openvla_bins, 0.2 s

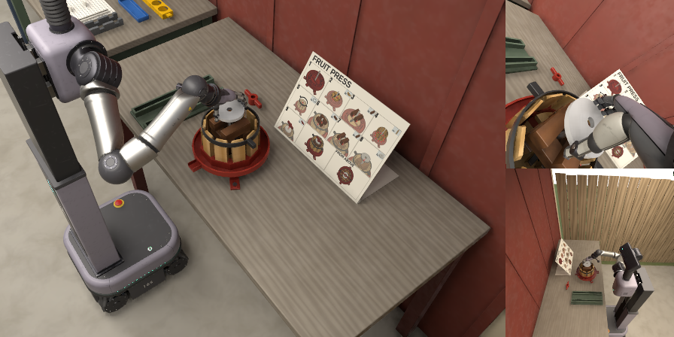R -80 -174 1498, 7 59 80, 74 -57 36, 81, tips 14 1 106, 17 97 99, 3 97 101, -11 94 99. Base. Camera 1245, 0 -64 -77

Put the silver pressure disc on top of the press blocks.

128 129 129 128 128 128 216 128 128 128 128 128 128 128 128 128 128 128 128 128 128 128
